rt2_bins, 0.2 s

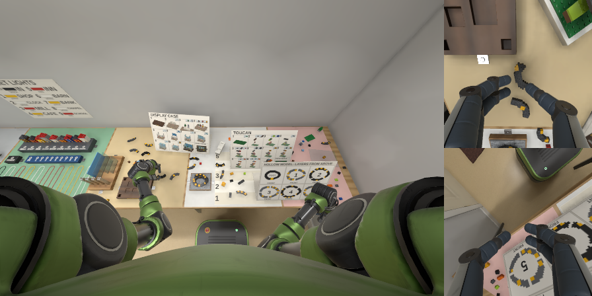R 223 -499 132, 0 0 -100, 54 84 0, 23, tips 0 -21 146, 12 19 147, -12 19 147. L 460 429 60, -2 -1 -100, 100 -9 -2, 23, tips 0 21 146, 12 -20 146, -12 -19 147. Base. Head 0 59. Camera 100 0 1006, 51 0 -86, 0 -100 0

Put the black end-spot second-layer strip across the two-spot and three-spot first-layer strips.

0 128 128 128 128 128 128 209 128 128 128 128 128 128 128 128 128 128 129 124 127 128 142 209 128 128 128 128 128 128 128 128 128 128 128 128 128 128
